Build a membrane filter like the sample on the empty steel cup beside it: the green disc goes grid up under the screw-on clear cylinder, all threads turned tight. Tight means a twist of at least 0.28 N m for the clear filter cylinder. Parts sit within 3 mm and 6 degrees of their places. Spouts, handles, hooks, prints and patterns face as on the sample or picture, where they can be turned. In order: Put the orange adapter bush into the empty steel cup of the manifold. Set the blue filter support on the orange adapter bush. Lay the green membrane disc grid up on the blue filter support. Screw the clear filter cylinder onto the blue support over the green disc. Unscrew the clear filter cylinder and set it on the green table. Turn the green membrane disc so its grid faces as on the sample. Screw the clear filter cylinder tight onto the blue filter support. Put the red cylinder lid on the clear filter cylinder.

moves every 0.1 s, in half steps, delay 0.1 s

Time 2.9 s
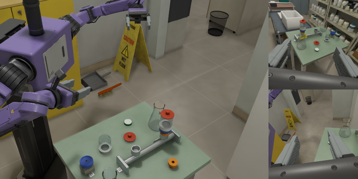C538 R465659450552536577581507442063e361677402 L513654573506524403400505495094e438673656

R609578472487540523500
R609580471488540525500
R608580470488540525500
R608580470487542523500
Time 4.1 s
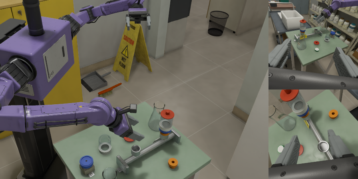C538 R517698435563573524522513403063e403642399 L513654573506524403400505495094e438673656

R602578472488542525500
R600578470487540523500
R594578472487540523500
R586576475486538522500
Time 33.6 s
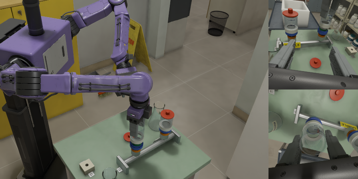C538 R511692434500600500543500590052e429627419 L507695479532529410406501467076e489635600

L490554372503488501500
L490554372503488501500e503524341
R498500501 L492554372501488502500e490530347
L499550378501488502500e483538362
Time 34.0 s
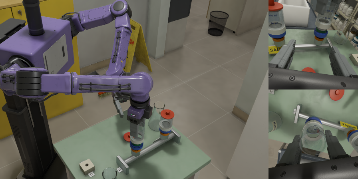C538 R511692434500600500543500590052e429627419 L506705458537530412408501461076e490639574

L507544390501488502500e479546382
L516536404e479546406
L525530418
L527524432
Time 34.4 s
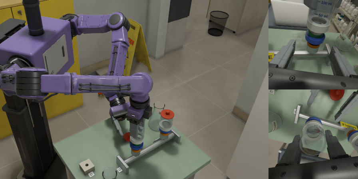C538 R511692434500600500543500590052e429627419 L508712440541531414410500456076e487646556

L526520445
L519514462
L512506479
hold
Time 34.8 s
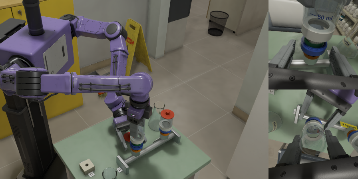C538 R511692434500600500543500590052e429627419 L512715432542531415410500456076e485652550

hold
hold
hold
R500502500 L500500500500498500486
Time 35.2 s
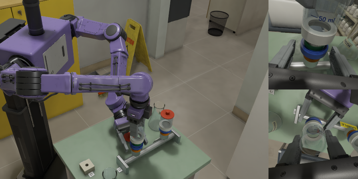C538 R511692434500600500543500590052e429627419 L512714432542531414410500456076e485652550

R500506500 L500500500498498501481
R500510500
R500512500 L500500500500500500497
R501512502
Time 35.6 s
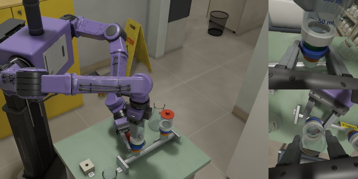C538 R511694434500600500543500590052e429628418 L512715432542531415410500456054e485653550

R499510503 L500500500500500500497
R499510503499500498500
R500508500 L500500500501500502490
R500508500 L500506500503500501500
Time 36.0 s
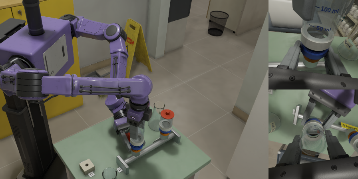C538 R511695434500600500543500590052e429628418 L512715432542531415410500456052e485653550

L502510499
L502512499503500501500
hold
hold
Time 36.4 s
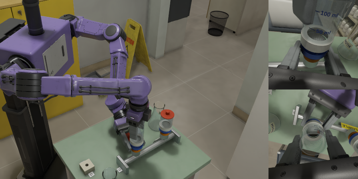C538 R511696434501600499543500590052e429629418 L512715432542531415410500456052e485653550

hold
hold
hold
R503502497
R505504496
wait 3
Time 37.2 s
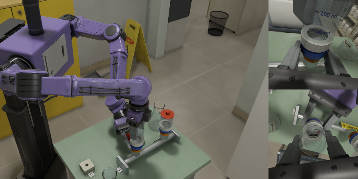C538 R511696434501600499543500590052e430629418 L512715432542531415410500456052e485653550

R502502499
R502504499
R502506499
R502508499
R501510497
R501512497
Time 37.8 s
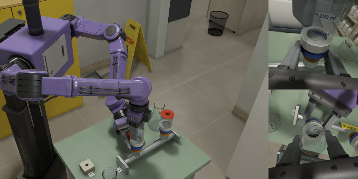C538 R511697434501600499543500590052e430629418 L512715432542531415410499455052e485653550

hold
hold
R502508499501502502500
R502508499501504502500
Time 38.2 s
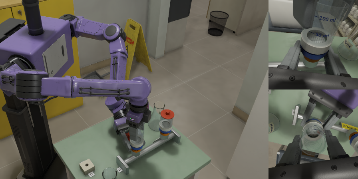C538 R511697434501600500543500590052e430629418 L512715432542531415410500455052e485653550

R502508499501506502500
R502508499501506502500
R502508499501508502500
R502508499501510502500
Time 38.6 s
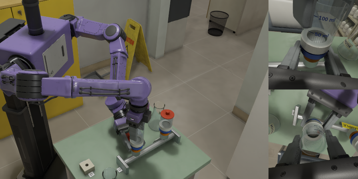C538 R511697434501600499546500589052e430629418 L512715432542531415410500456052e485653550

R502508499501512502500
R502508499501516502500
R502508499501524502500
R502508499501534502500
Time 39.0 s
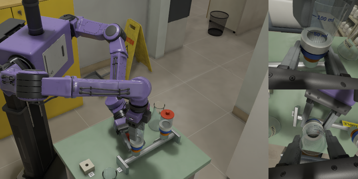C538 R511697434501600499552500585052e430629418 L512715432542531415410500456052e485653550

R502508499501550502500
R502508499501568502500
R501508497502592499500
R501508497502610499500
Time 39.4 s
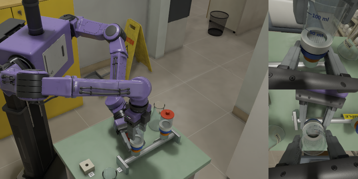C538 R511697434501600499576500565052e430629418 L512715432542531415410500456052e485653550

R501508497502624499500
R502508499503628501500 L501512497503500503500
R502508499502630499500
R502508499502630499500
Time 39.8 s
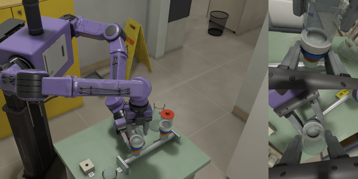C538 R511697434501600499600499500052e430629418 L512715432542531415410500456052e485653549

R502508499502630499500
R502508499502630499500
R502508499501630497500e496496501
R500508500501630497500e496496499
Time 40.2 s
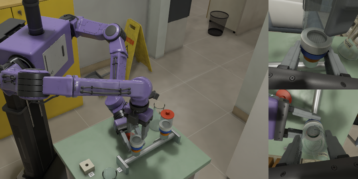C538 R511697434500600499565499424052e431629419 L512715432542531415410500456052e485653550

R500508500501630497500e496496499
R500510500501630497500e495498498
R500510500501630497500e495498498
R500510500501628497500e496498499
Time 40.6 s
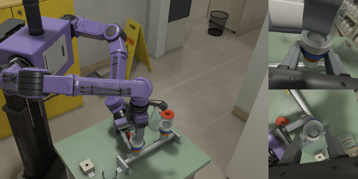C538 R511697434499600499495499400052e431628419 L512715432543530415410500456052e485653550

R502510499501628497500
R502510499501630497500
R502510499499630498500
R502510499499630498500
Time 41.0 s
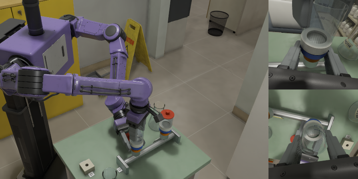C538 R511697434500600500434500424052e430627420 L512715432542530415410500456052e485653550

R502510499499630498500
R502510499499630498500
R503510501499630498500
R503510501499628498500
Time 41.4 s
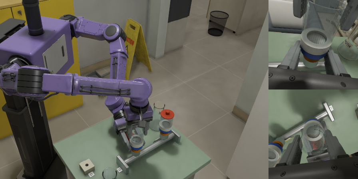C538 R511697434500600500400500491052e430627420 L512715432542530415410500455052e485653550

R503510501499628498500
R503510501499626498500 L501512497
R503510501500612500500
R502510499500590500500e502492506
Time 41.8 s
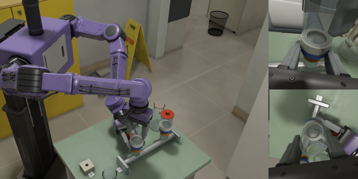C538 R511697434500600500426500567052e430626420 L512715432542530415410500455052e485653550

R502510499500558500500
hold
hold
hold
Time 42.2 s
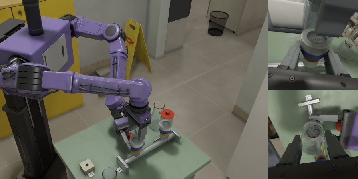C538 R511697434500600500445500583052e430625421 L512715432542530415410500455052e485653550

hold
R504510499498526501500
R504510499498552501500
R504510499498572501500
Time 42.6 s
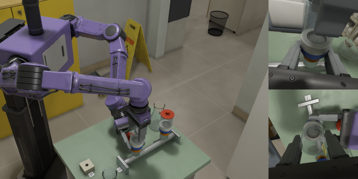C538 R511697434500600500455500589052e430625421 L512715432542531415410500455052e485653550

R502510499500574500500
R502510499500554500500
hold
hold
